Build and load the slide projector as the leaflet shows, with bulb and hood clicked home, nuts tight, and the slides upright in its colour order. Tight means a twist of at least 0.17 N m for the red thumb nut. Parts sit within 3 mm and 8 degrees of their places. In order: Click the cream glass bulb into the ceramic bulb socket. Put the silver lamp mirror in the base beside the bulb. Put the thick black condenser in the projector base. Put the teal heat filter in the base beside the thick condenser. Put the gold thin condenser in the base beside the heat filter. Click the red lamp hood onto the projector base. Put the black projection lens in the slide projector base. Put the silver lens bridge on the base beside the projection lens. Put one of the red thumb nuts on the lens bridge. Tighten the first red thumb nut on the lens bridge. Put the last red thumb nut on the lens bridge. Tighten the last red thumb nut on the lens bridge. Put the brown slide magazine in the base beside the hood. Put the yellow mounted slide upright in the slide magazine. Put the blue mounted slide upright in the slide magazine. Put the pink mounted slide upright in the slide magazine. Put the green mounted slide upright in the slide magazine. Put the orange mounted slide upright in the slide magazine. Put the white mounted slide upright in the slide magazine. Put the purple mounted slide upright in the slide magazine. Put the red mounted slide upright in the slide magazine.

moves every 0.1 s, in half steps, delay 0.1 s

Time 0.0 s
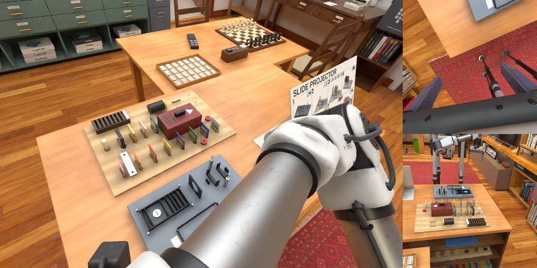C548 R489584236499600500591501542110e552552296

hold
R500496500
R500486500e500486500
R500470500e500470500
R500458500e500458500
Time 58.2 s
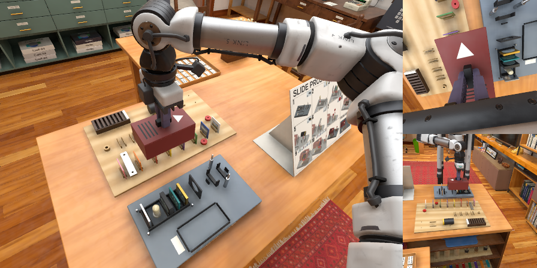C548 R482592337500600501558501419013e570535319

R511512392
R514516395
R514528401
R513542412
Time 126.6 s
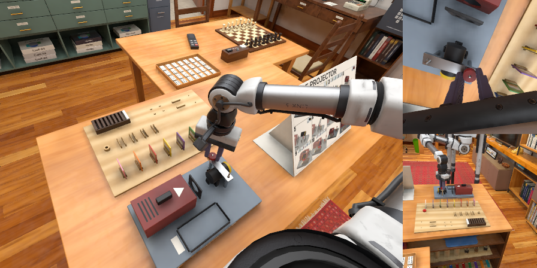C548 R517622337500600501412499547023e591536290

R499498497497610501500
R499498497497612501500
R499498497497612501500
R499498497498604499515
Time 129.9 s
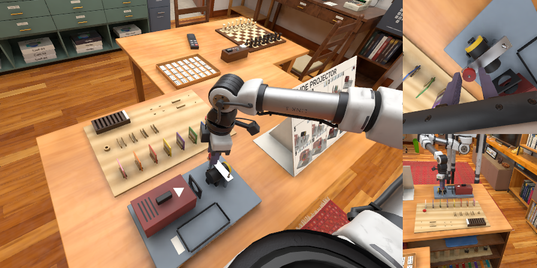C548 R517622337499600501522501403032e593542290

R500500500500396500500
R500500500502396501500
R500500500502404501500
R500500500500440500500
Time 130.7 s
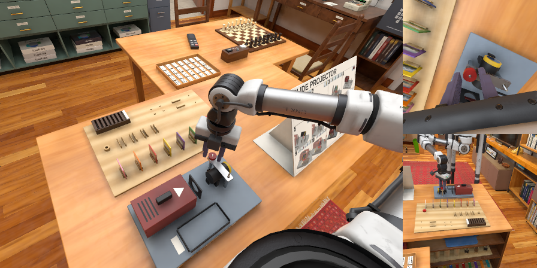C548 R517622337499600500595501470032e593544290

hold
hold
R500500500
hold
R500500500500508500500
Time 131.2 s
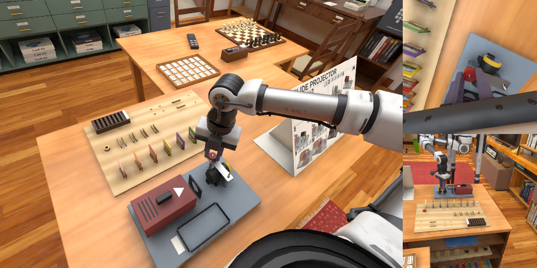C548 R517622337499600500595501470023e593544290

R500500500500544500500
R500500500500584500500
R500500500500602500500e501500498
R500500500498606499500
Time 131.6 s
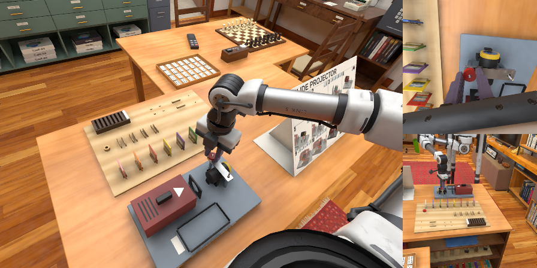C548 R517622337499600500575501434023e593543290

R500500500498608499500
R501500498498608499500
R501500498498606499500
R501500498498606499500
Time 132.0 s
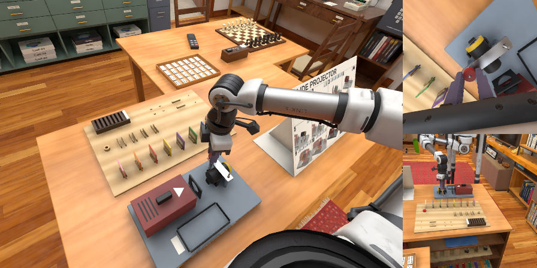C548 R517622337499600501504501400023e593542290

R501500498498606499500
R501500498498606499500
R501500498497606501500
R501500498497606501500e496498502
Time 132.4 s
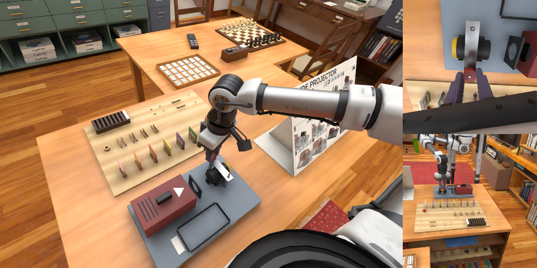C548 R517622337499600501431501427023e592540290

R501500498497606501500
R501500498497606501500
R499500497497608501500
R499500497497608501500
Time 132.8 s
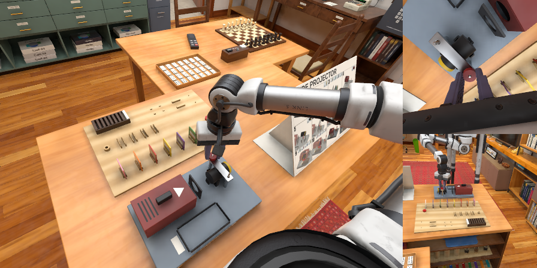C548 R517622337499600501400499498023e592538290

R499500497497606501500
R499500497497606501500
R501500498498606499500
R501500498498600499500
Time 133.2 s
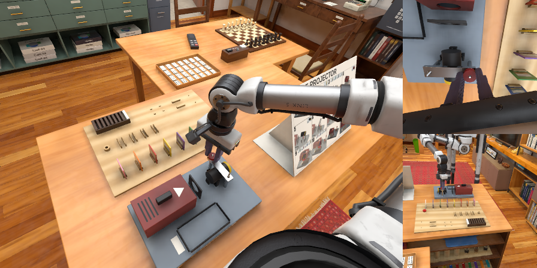C548 R517622337499600501429499571022e591536290

R501500498498564499500
hold
hold
hold
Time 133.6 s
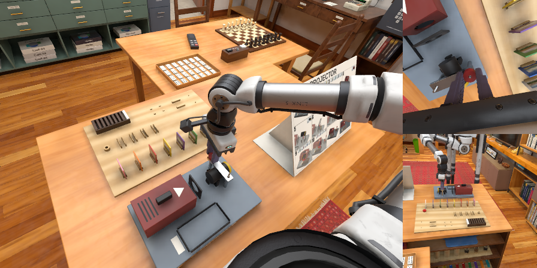C548 R517622337499600501460499592022e590534291

R501500498500502500514
R501500498500502500512
hold
hold
hold
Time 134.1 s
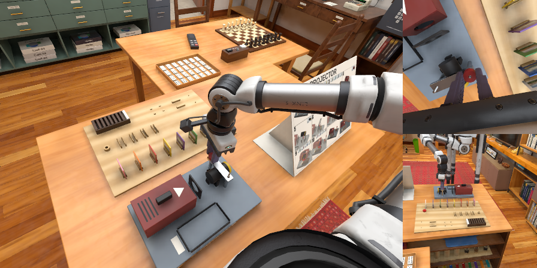C548 R517622337499600501461499592029e590534291

hold
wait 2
R500484500500498500500
R500470504500494500503e501492494
R501466519500486500500e497496501
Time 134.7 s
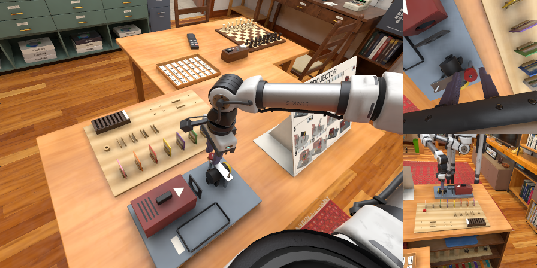C548 R517621337499600501461499592034e590533290

R498470538500478500500
R500480560500470500500
R500494576500466500500
R499504585500464500500
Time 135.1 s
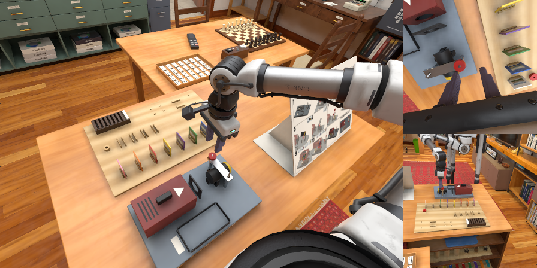C548 R517614345499600501447499585037e588533292

R498508587500462500500
R498510587500462500500
R500510588500462500500
R500510588501462498500
